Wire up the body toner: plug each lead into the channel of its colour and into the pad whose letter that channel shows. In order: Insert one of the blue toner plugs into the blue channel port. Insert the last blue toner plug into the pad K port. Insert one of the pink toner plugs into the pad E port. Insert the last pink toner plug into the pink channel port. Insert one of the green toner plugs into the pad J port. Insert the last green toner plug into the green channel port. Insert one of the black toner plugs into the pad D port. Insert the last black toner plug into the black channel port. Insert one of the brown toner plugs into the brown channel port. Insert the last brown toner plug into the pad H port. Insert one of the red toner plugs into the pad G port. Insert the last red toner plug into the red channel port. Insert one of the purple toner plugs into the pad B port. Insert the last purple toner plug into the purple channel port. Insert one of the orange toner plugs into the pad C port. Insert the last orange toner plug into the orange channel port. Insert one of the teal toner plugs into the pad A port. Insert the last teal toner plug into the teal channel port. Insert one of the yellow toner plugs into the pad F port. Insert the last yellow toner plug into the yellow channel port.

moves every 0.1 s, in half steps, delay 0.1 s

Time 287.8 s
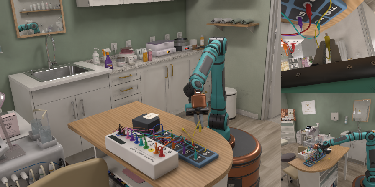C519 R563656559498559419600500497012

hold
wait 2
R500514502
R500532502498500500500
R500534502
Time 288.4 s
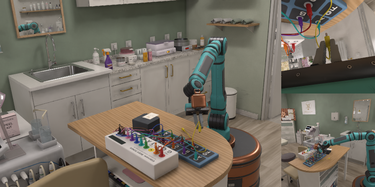C519 R563656560498559419600500497012

hold
hold
hold
hold
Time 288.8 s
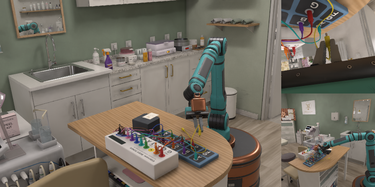C519 R563661560498558419600500497012

R505498480
R509500460
R514510436
R516526426
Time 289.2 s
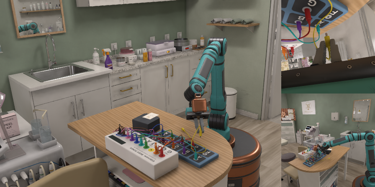C519 R563661556498558419600500497012

R516544436
R513564454
R507566476
R504560492
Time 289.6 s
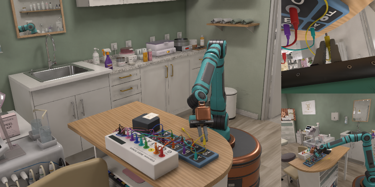C519 R565669546498558419600500497012

R502546500
R500536502
R500528502
R500524502
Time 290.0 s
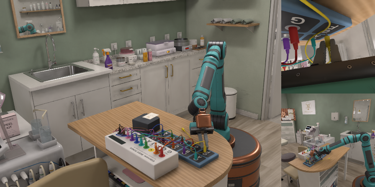C519 R566677545498558419600500497012

R500522502504500500500
R500526500508500500500
hold
R500518500
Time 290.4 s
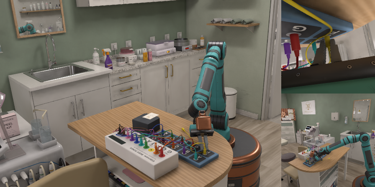C519 R566679545498559419600500497012

R500514500
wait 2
R500508500
R500502500504500500510
R500502500504500500507
hold
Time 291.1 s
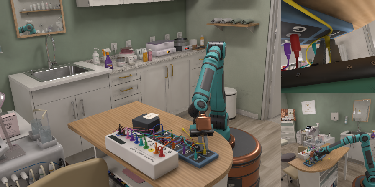C519 R566680545498560420600500497022

hold
R502488508
R501474522
R501454540502500500500
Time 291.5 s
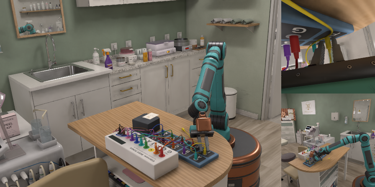C519 R566680545498561421600500497019

R500428562508496500500
R496416578520492499509
R491434604540482501500
R483462630558476503500
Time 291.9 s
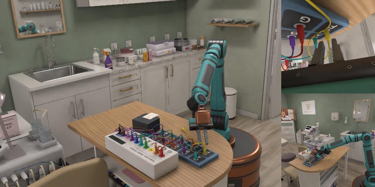C519 R566670554500565424600500500028

R478490652572472505500
R474506663578470508500
R471512668579470511500
R471512668581468516500
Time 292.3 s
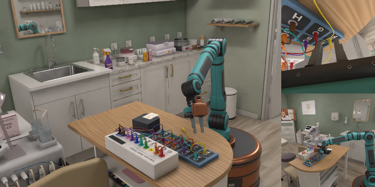C519 R563668576507587452599500515028

R467512669580468520500
R468510667579468523500
R467506659574470524500
R470504646568472523500
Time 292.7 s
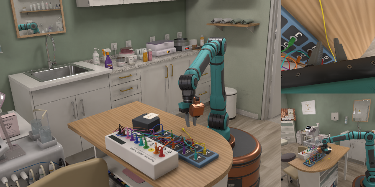C519 R559670598503599487596501529028

R475502620557476520500
R480502593545480518500
R490500559
R495498531
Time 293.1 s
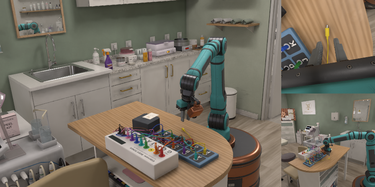C519 R554671620490597520590500543028

hold
hold
R501498503502500501500
hold
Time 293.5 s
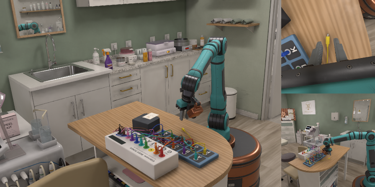C519 R553671622488596524589500545028

hold
hold
R498506499511508505500
R497514496522516509500
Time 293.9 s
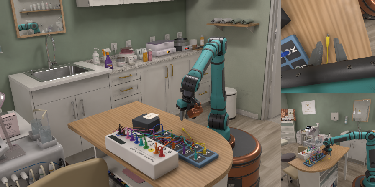C519 R553671622488596525589500545028

R497524492535526515500
R498532490543532516500
R497546492543532516500
R498562493540530513500
